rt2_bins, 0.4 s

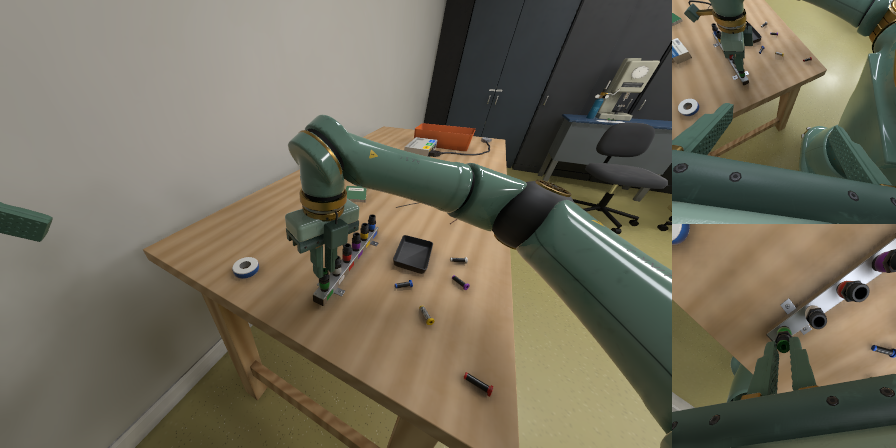R 563 -110 879, 1 2 -100, 28 -96 -1, 14. L 406 143 1082, 5 -77 -64, -100 -1 -6, 110. Camera 251 -28 1184, 79 -27 -55, -32 -95 0

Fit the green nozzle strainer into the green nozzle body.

0 128 128 127 128 128 128 185 128 128 128 128 128 128 0
